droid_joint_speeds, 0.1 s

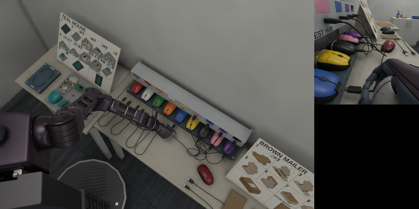R joints 48 6 128 81 -34 -9 37, 192 -577 33, 29 -53 -79, -86 -51 2, 0, tips 15 32 91, 16 44 92, 6 37 57, -8 35 51, -18 34 46. Torso joints 799. Base. Camera -248 -398 1293, 43 -9 -90, -16 -99 2

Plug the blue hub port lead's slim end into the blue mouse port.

[-0.79, -0.40, -0.80, 0.00, 0.65, -0.12, 0.16, 1.00, 0.000, 0.000, 0.000, 0.000, 0.000, 0.000, 0.000, 0.000, 0.000, 0.000, 0.000, 0.000, 0.000, 0.000, 0.000, 0.001, 0.000, 0.000, 0.00]
